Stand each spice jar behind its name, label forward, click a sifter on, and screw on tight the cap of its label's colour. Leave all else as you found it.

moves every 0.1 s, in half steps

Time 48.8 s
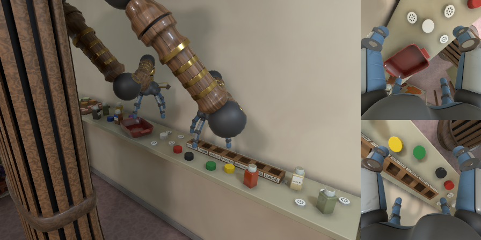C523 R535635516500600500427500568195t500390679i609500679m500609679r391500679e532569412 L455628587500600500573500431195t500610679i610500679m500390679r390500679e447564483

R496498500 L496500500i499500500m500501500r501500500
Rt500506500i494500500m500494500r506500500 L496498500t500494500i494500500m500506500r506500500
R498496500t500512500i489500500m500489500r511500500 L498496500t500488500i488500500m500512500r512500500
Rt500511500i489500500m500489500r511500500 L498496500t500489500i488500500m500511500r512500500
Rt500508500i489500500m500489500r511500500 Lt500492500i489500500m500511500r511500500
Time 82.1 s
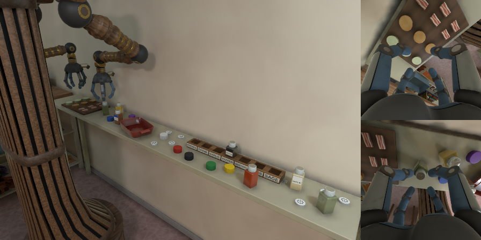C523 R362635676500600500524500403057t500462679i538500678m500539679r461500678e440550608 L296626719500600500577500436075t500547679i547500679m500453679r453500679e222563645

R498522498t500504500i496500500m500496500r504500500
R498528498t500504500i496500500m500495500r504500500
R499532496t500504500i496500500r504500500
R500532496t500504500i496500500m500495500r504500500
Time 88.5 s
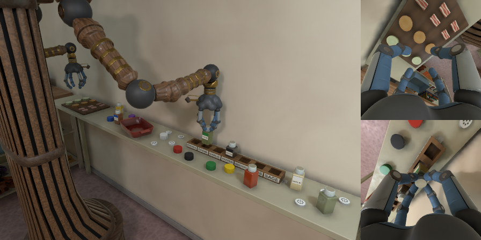C523 R536633542500600500576500565027t500477678i524500679m500523679r477500678e462568469 L297626718500600500577500436075t500547679i547500679m500453679r453500679e222563645

hold
hold
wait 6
R498500500
R496504500500498500500
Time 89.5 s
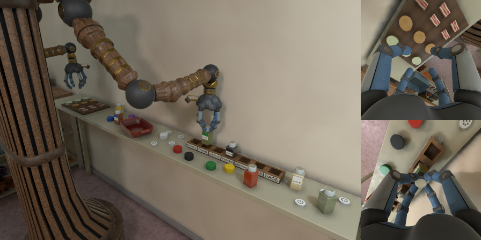C523 R536634543500600500576500565027t500477678i524500679m500523679r477500678e462568469 L297626718500600500577500436075t500547679i547500679m500453679r453500679e222563645

R496508498
R498512498
R498516498
R498518500t499513493m501479488r513501494
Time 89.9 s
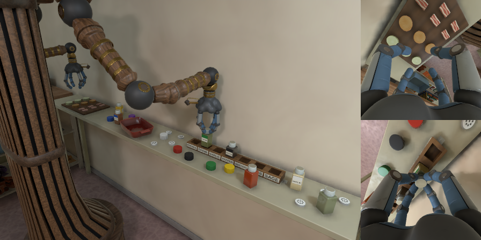C523 R536637542500600500575500566027t500477678i524500679m500523679r477500679e461569469 L297626719500600500577500436075t500547679i547500679m500453679r453500679e222563645

R498518500
R498518498
R498516498
R498514498
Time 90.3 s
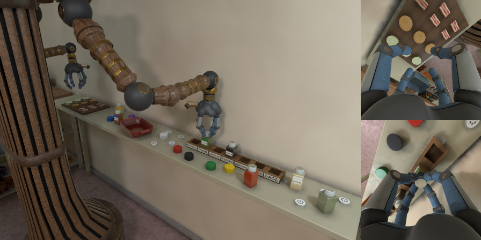C523 R536642542500600500575500566027t500477678i524500679m500523679r477500679e460570470 L297626719500600500577500436075t500547679i547500679m500453679r453500679e222563645

R498510500
R498506500
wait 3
Rt499507497i491500496m500489495r507501497
R498496498t500501500i499500500m500499500r501500500
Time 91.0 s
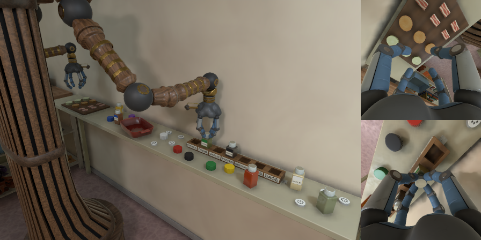C523 R536643542500600500575500566027t500477679i524500679m499523679r477500679e460571470 L297626719500600500577500436075t500547679i547500679m500453679r453500679e222563645

R498494498t500499500i501500500m500501500r499500500
R498490500t500499499i501500499m500501499r499500499
R498484500502498500500t500498499i502500499m500501499r498500499e507490495
R494476503t500498499i502500499m500502499r497500499
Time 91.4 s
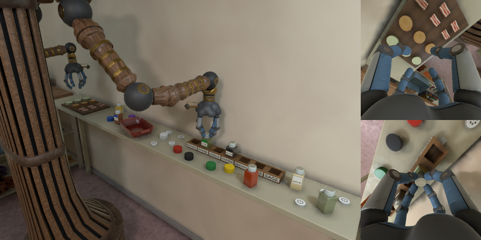C523 R536641543500600500575500566032t500474678i526500679m499526679r475500679e460570470 L297626719500600500577500436075t500547679i547500679m500453679r453500679e222563645

R478466515500496500500t500492500i508500500m500509500r491500500
R460460531500492500500t500487500i513500500m500514500r487500500
R437472553500488500500t500488501i512500501r488500501
R419488569500484500500e498514516
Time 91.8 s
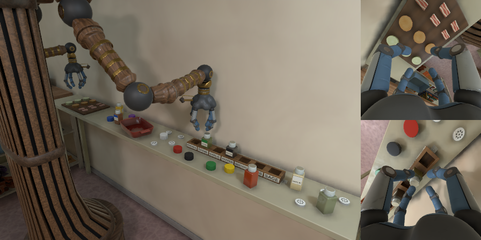C523 R527634550501600500571499570055t500462679i537500679m499537679r463500679e460571470 L297626718500600500577500436075t500547679i547500679m500453679r453500679e222563645

R408498577500482500500i503500500r497500500e499516522
R406500579500482502500
R406500579500480502500
R408500579500480502500e509512537
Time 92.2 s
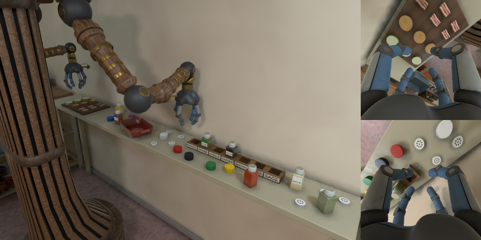C523 R507634568501600500560500580061t500460679i540500679m499540679r460500679e459575475 L296626719500600500577500436075t500547679i547500679m500453679r453500679e222563645

R408500579500482502500e532488532
R408498577500482500500e536488539
R408498577502480502500e522508551
R408500577502480502500e512518562
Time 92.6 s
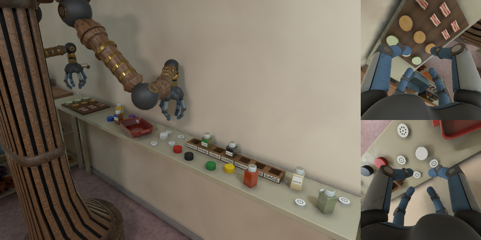C523 R486634586501600500547500588061t500460679i540500679m499540679r460500679e465575485 L296626719500600500577500436075t500547679i547500679m500453679r453500679e222563645

R408500577502482502500e509518570
R408498579502482500500
R408498577500482500500e531494578
R406500577500480500500e538484585
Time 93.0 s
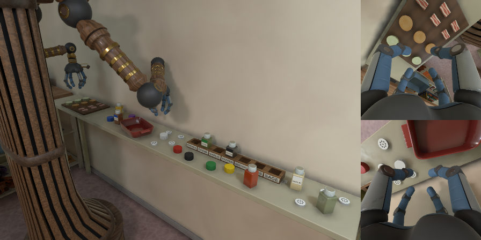C523 R465634604501600500535500594061t500460679i540500679m499540679r460500679e469577501 L296626719500600500577500436075t500547679i547500679m500453679r453500679e222563645

R410500577502480502500e519498591
R410500577502482502500e500512595
R408498577502482500500e492512598
R408498575502482500500e488508599
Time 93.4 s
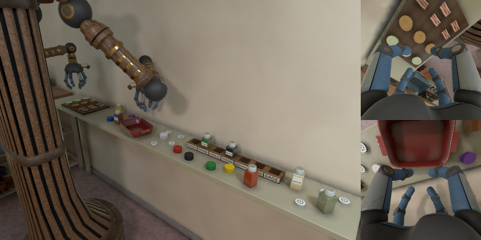C523 R445634622501600499520501598061t500460679i540500679m499540679r460500679e471578523 L296626719500600500577500436075t500547679i547500679m500453679r453500679e222563645

R408498575502482500500e483504601
R408500577502480500500e479502602
R410500577502480500500e477496604
R410498577504482502500e473492603
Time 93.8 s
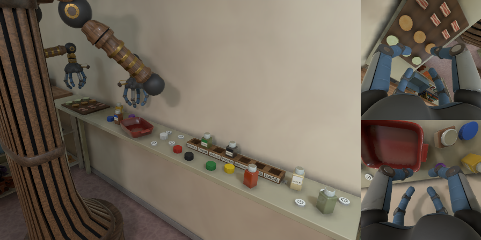C523 R424634640501600499505501600061t500460679i540500679m499540679r460500679e466578547 L296626719500600500577500436075t500547679i547500679m500453679r453500679e222563645

R410498577504482502500e467488603
R410498577502482500500e463484604
R410498577502482500500e457478603
R412498576504482500500e454476597
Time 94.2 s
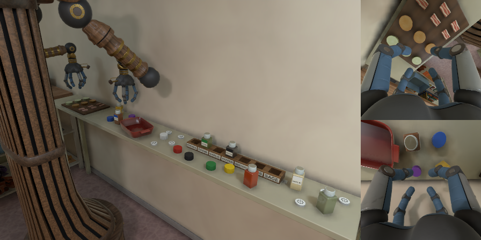C523 R403634658500600498491502600061t500460679i540500679m499540679r460500679e458574571 L296626719500600500577500436075t500547679i547500679m500453679r453500679e222563645

R423498567504484500500e455474585
R437498557504486500500
R459496535504490502500
R482496516
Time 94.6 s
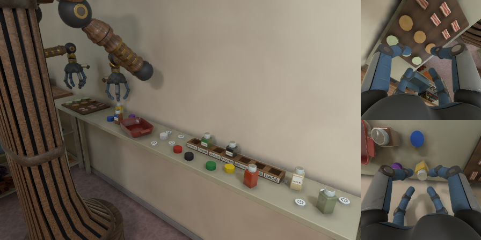C523 R388634671500600499481501598061t500460679i540500679m499540679r460500679e449569586 L296626719500600500577500436075t500547679i547500679m500453679r453500679e222563645

R498498504
R502498498502500500500
R502498498
hold
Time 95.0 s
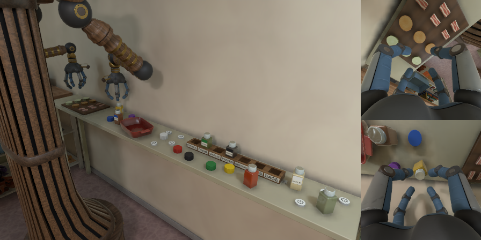C523 R388634672500600500480500598061t500460679i540500679m499540679r460500679e448569587 L296626719500600500577500436075t500547679i547500679m500453679r453500679e222563645

hold
hold
R502498496
R505498495
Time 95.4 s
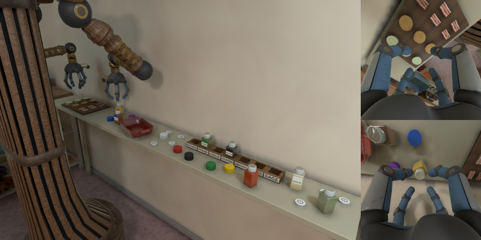C523 R388634672500600500480500598061t500460679i540500679m499540679r460500679e448569587 L296626719500600500577500436075t500547679i547500679m500453679r453500679e222563645

hold
hold
hold
hold
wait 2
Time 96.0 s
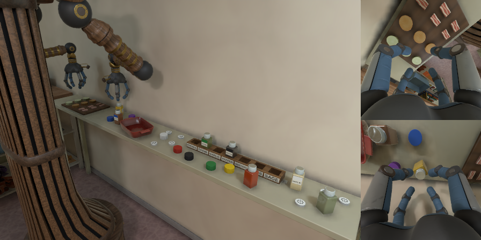C523 R388634672500600500480500598061t500460679i540500679m499540679r460500679e449569586 L296626719500600500577500436075t500547679i547500679m500453679r453500679e222563645

R500506496t500506500i496500500m501495500r505500500
R500514496
R500522496t500506500i496500500m500495500
R500530496t500506500i495500500m500495500r505500500
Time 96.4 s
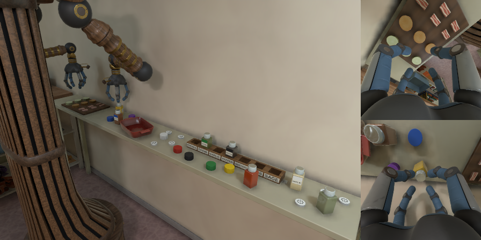C523 R388638672500600500481500598049t500466679i536500679m500535679r465500679e448570586 L296626719500600500577500436075t500547679i547500679m500453679r453500679e222563645

R500532496t500506500m500495500r505500500
R500530498t500506500i495500500m500495500r505500500
R500524498t500506500i495500500m500495500r505500500
R500516496t500506500i495500500m500495500r505500500
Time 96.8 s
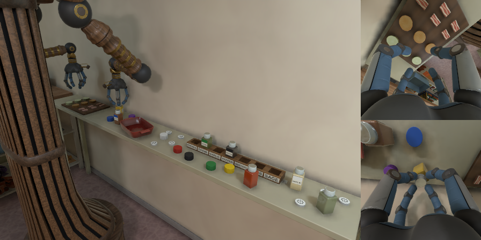C523 R388645672500600500480500598035t500474679i530500679m500529679r471500679e446573584 L296626719500600500577500436075t500547679i547500679m500453679r453500679e222563645

R500506496t500506500i495500500m500495500r505500500
Rt500501499i495500500m500495500r505500500
Ri495500500m500499500r505500500
R500500498t500499499i495500500r502500500
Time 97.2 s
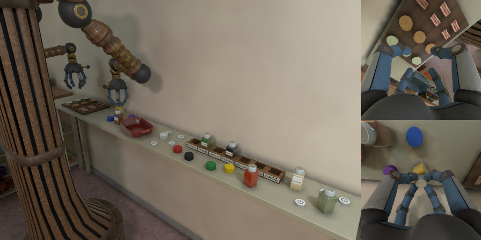C523 R389645672500600500481500598031t500475679i525500679m500526680r475500680e446573584 L296626719500600500577500436075t500547679i547500679m500453679r453500679e222563645

Ri498500500r500500499
Rt500505498i494500497m500492497r508501497
Rt500510495i488500493m500485493r514501493
Rr514500493
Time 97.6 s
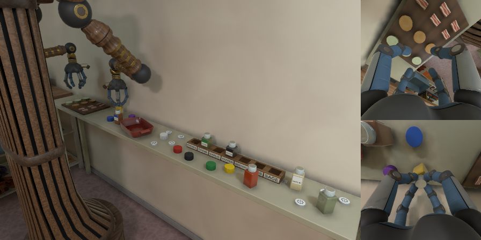C523 R388646672500600500480500598028t500477678i523500679m501524679r476500679e446573584 L296626719500600500577500436075t500547679i547500679m500453679r453500679e222563645

Rt500508496
hold
R500496496m499488494
R500492496e505490507
R505484495
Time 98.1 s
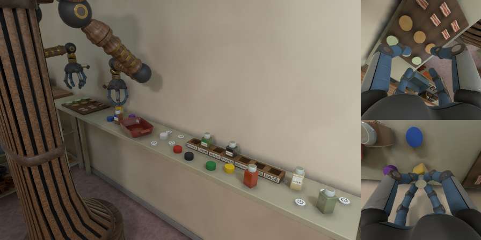C523 R389645672500600500481500598028t500477678i524500678m501524679r476500679e446573584 L296626719500600500577500436075t500547679i547500679m500453679r453500679e222563645

R516462486500504500500t500508496i488501493m499487493r514500493
R530442471500510500500i488501494m498487494r513499494
R550428454500516500500
R568424440500522500500t500510496i486500493m499485493r515500492e549500448
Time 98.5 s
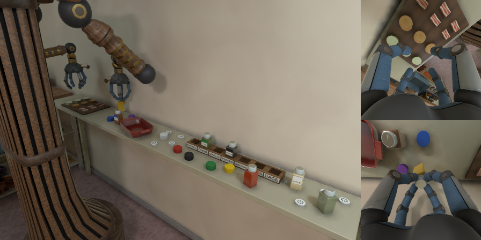C523 R397632664500600501490499599028t500477678i523500678m500524679r476499679e453572579 L296626719500600500577500436075t500547679i547500679m500453679r453500679e222563645

R579422431500526500500t500511495i484500492m499483491r518500491e573476447
R584424428498526500500m499482491r518500490e600436454
R586438426496528500500t500511494e605420453
R586456424496528500500e590430439
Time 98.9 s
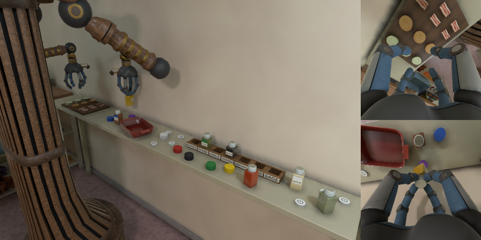C523 R415617649501600501511498599027t500477678i523500678m500524678r476500679e473562565 L296626719500600500577500436075t500547679i547500679m500453679r453500679e222563645

R584476424498528502500e572450424
R586490424498528502500e551478412
R586496424498528502500e532498405
R584496424498528500500e522502402
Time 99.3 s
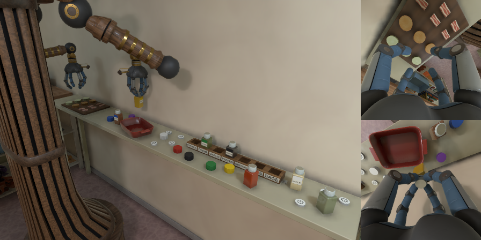C523 R434615632500600501532499595027t500477678i523500678m500524678r476500679e485557544 L296626719500600500577500436075t500547679i547500679m500453679r453500679e222563645

R584498426498528500500e518500403
R586500426498528500500e512500403
R584500426498528500500e506498402
R584498426498528500500e502496405
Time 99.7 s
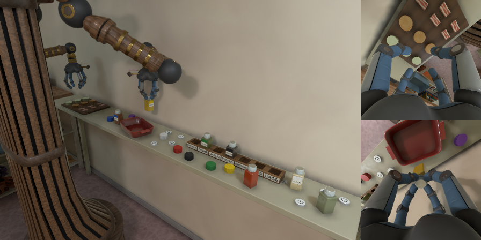C523 R453615616500600501552499586027t500477678i523500678m500524678r476500679e487557520 L296626719500600500577500436075t500547679i547500679m500453679r453500679e222563645

R584498426498526500500e499494409
R584498426498526500500e495492411
R584498426498528498500e490492414
R584498426498528498500e488490418
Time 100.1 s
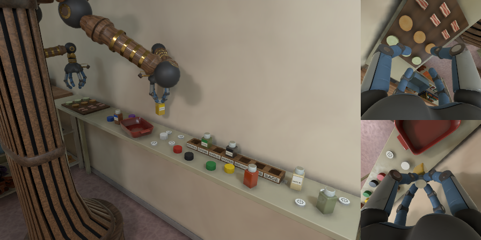C523 R471615600500600500569500573027t500477678i523500678m500524678r476500679e486556499 L296626719500600500577500436075t500547679i547500679m500453679r453500679e222563645

R582498425500528500500e483490423
R582498427500528500500e481490427 L500498498
R584498426498526500500e482490435
R584498426498526500500e481488441
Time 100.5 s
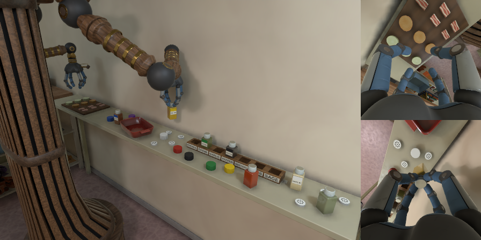C523 R490615583499600500582500557027t500477678i523500678m500524678r476500679e481554481 L296626719500600500577500436075t500547679i547500679m500453679r453500679e222563645

R584498428500528498500e481488445
R582498427500528498500e482488451
R582498427498528500500e483490458
R582498427498528500500e484490464
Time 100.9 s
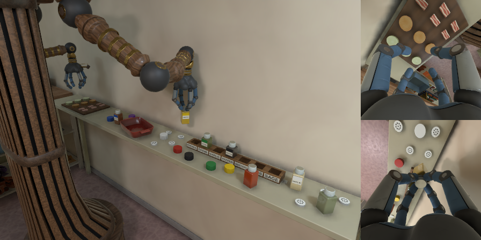C523 R509615567499600500593501537027t500477678i523500678m500524678r476500679e476552470 L297626719500600500577500436075t500547679i547500679m500453679r453500679e222563645

R582498427500528498500m498483491r518499491e486488466
R582498425500526498500
R582496425500526498500
R582496427498528498500
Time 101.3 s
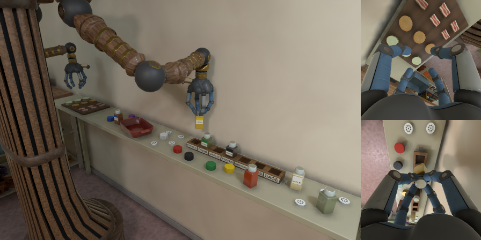C523 R528615551500600500599500517027t500477678i523500678m500524678r476499679e473550463 L297626718500600500577500436075t500547679i547500679m500453679r453500679e222563645

R582498427498528498500e501484488
R582498427500528498500e503482490
R582496427500528498500e505484495
R580498427498528498500e508486499
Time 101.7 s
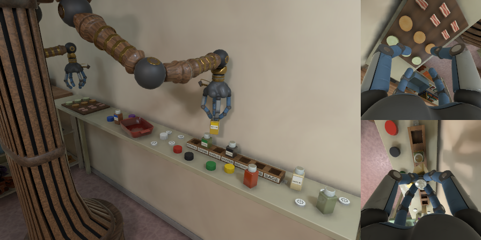C523 R546615535499600500600501495027t500477678i523500678m500524678r476499679e473546460 L297626719500600500577500436075t500547679i547500679m500453679r453500679e222563645

R582496427498526498500e514484504
R581496429500526498500
R581496429500528498500
R579498431498528498500
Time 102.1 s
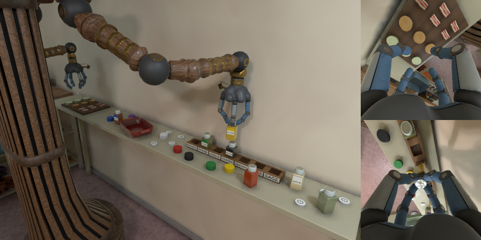C523 R565615518499600501597501474027t500477678i523500678m500524678r476499679e476543462 L297626718500600500577500436075t500547679i547500679m500453679r453500679e222563645

R575500435498524498500
R566506442498522498500
R546526457498516498500
R527548477499510496500
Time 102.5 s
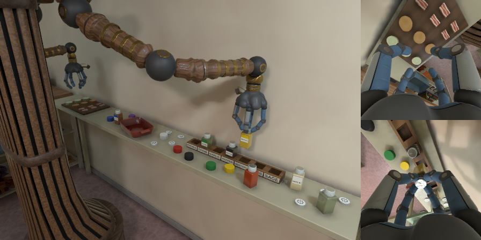C523 R578620507499600500592501460027t500477678i523500678m500524678r476499679e481541468 L297626718500600500577500436075t500547679i547500679m500453679r453500679e222563645

R509564491
R500566498e500522520
R496548501
R498522502
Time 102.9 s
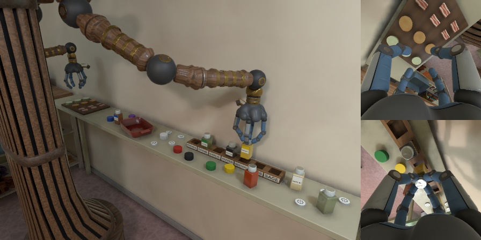C523 R579633506500600500591500459027t500477678i523500678m500524678r476499679e481545473 L297626718500600500577500436075t500547679i547500679m500453679r453500679e222563645

R496506501
hold
hold
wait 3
R496496501
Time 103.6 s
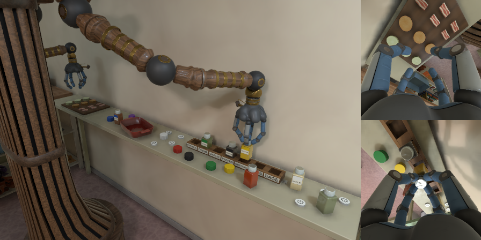C523 R579633506500600500591500459027t500477678i523500678m500524678r476499679e481546473 L297626718500600500577500436075t500547679i547500679m500453679r453500679e222563645

R494496503
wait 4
Rr519499490
hold
hold
hold
R496498500500502500500
